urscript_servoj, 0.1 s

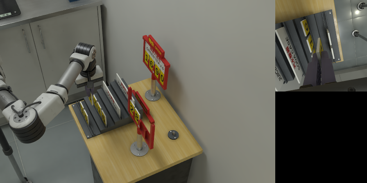R joints 67 99 -81 128 -77 91 136, 611 -11 210, -1 1 -100, -96 -27 1, 4. Torso joints 674. Camera 623 -1024 1288, 13 67 -73, 99 -17 1
servoj([1.1668, 1.7294, -1.4142, 2.2254, -1.3389, 1.5955, 2.3684])
rq_move(246)
set_torso([0.674])

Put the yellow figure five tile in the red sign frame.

servoj([1.2288, 1.7340, -1.3962, 2.1256, -1.3337, 1.6342, 2.2134])
rq_move(255)
